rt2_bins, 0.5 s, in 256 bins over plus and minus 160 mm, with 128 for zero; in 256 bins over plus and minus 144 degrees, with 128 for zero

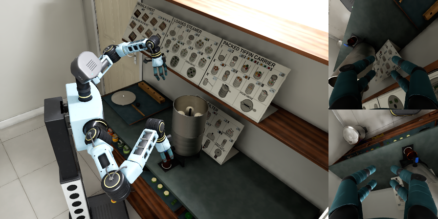R 383 -311 333, 29 0 -96, 1 100 0, 30, tips 19 -23 131, 19 23 131, -19 23 131, -19 -23 131. L 532 194 472, 24 -16 -96, 56 83 0, 35, tips 19 26 131, 19 -25 131, -19 -25 131, -19 26 131. Base. Camera 33 -1117 1317, 29 73 -62, 94 -34 5

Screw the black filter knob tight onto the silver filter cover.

0 128 128 128 128 128 128 186 128 128 128 128 128 128 128 128 128 128 128 128 120 161 89 129 130 133 176 128 128 128 128 128 128 128 128 128 128 128 128 128 128 128
